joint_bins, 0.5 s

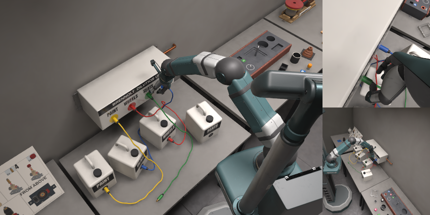R joints -25 48 82 37 102, 635 302 304, 3 66 -75, 30 -72 -62, 18, tips 17 24 107, 17 69 108, 6 43 74. Torso joints 805. Base. Camera -317 564 1469, 58 -18 -79, -30 -95 0

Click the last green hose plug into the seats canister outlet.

128 117 146 117 123 46 128 128 128 128 128 128 128 128 128 128 128 128 128
